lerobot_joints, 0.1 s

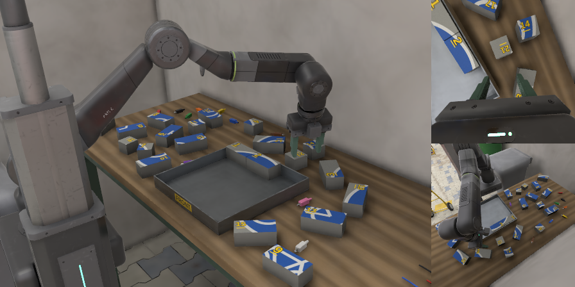R joints 109 62 37 14 80 -93, -184 -666 942, 22 -10 -97, -32 -95 2, 60. Torso joints 456. Camera -1097 134 1555, 79 -44 -43, -52 -85 -7
{"j1.pos": 109.4, "j2.pos": 62.1, "j3.pos": 36.8, "j4.pos": 14.3, "j5.pos": 80.3, "j6.pos": -93.2, "grip.pos": 55, "t1.pos": 456.1}

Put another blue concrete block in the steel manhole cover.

{"j1.pos": 111.8, "j2.pos": 68.8, "j3.pos": 23.7, "j4.pos": 16.0, "j5.pos": 86.1, "j6.pos": -85.8, "grip.pos": 55, "t1.pos": 456.1}
